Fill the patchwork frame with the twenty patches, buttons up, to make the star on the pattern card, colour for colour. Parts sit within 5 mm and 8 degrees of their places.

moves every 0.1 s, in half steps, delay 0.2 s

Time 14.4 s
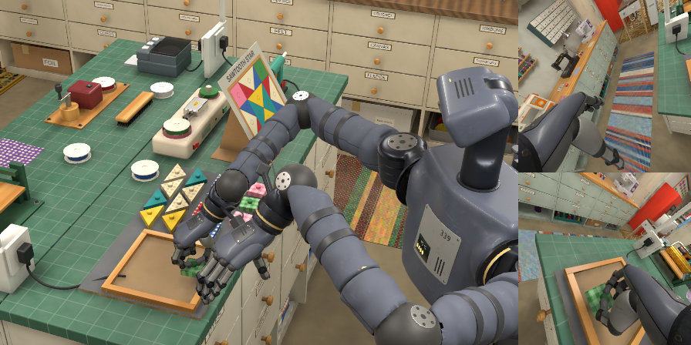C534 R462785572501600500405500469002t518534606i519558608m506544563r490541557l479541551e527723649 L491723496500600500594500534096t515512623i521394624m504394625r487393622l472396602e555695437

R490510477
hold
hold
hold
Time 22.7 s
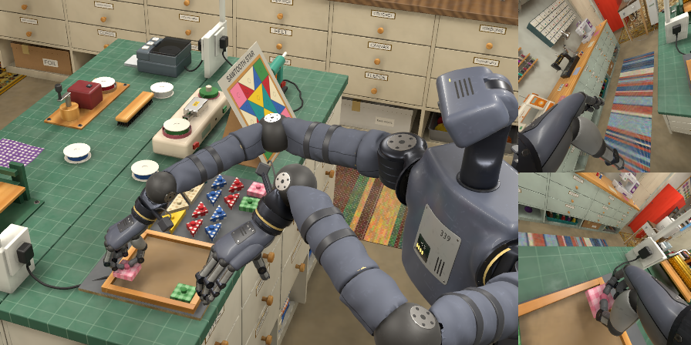C534 R425788578501600500406501466003t517534606i519557608m507545562r490542556l478542551e513727632 L491723496500600500594500534096t515512623i521394624m504394625r487393622l472396602e555695437

hold
hold
hold
R498508499500498500500
R497518500
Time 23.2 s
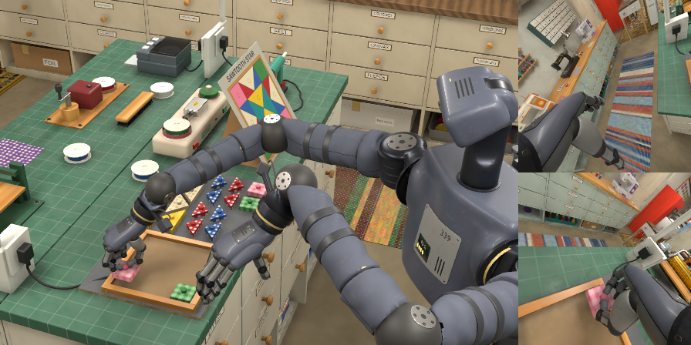C534 R425788578500600500406500466003t517534606i519557608m507545562r490542556l478542551e513727632 L491723496500600500594500534096t515512623i521394624m504394625r487393622l472396602e555695437

R497524500500498500500
R499522502e498504496
R498518499e496500495
R497512498
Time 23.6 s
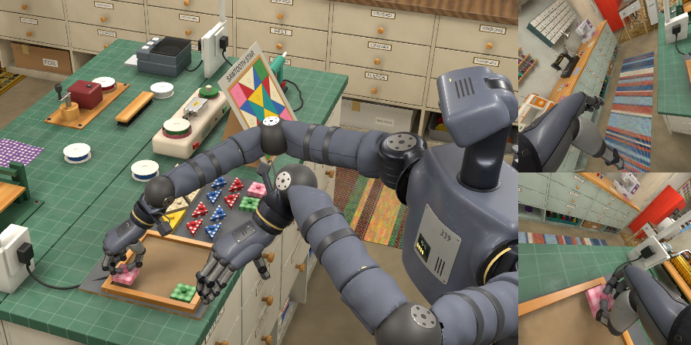C534 R424791578500600500407500464003t517534606i519557608m507545562r490542556l478542551e512729631 L491723496500600500594500534096t515512623i521394624m504394625r487393622l472396602e555695437

R495510496
R497508498
hold
hold
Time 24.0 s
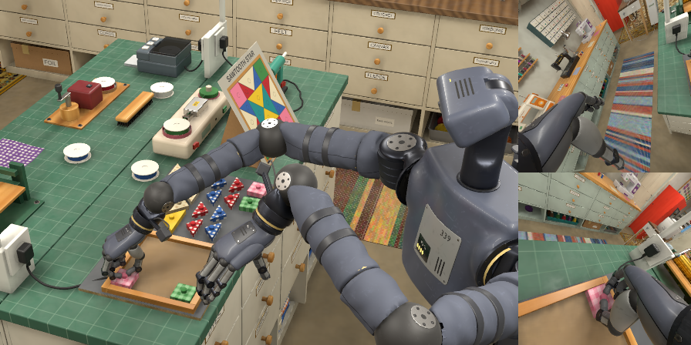C534 R424794577500600500407500465003t517534606i519557608m507545562r490542556l478542551e512729629 L491723496500600500594500534096t515512623i521394624m504394625r487393622l472396602e555695437

Rt500506497i501492496
Rt500502499i500497499
Rt500499500i500501500
Rt500497500i500502500
Rt500496501i500503499
Rt500495501i500504500
Rt500497500
